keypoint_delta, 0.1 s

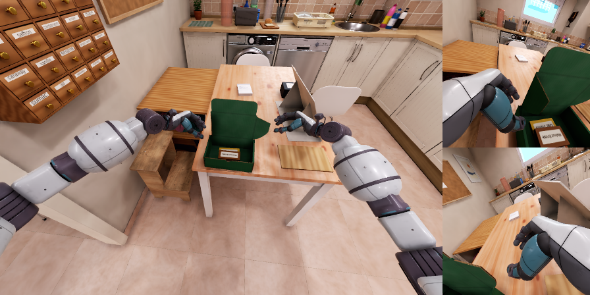R 286 535 633, -81 54 24, 29 0 96, 50, tips 22 22 153, 30 93 155, 6 93 155. L -99 543 602, 69 72 -3, -3 -2 -100, 46, tips 22 -22 153, 30 -89 155, 6 -88 154. Base. Head 4 48. Camera 1424, 0 74 67, 100 0 0

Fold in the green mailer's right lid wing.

R496500514501500504498501496t500500500i500501500m500500500 L513498468473521500473524491t500497500i500500499m500500500 B500500500 E500500
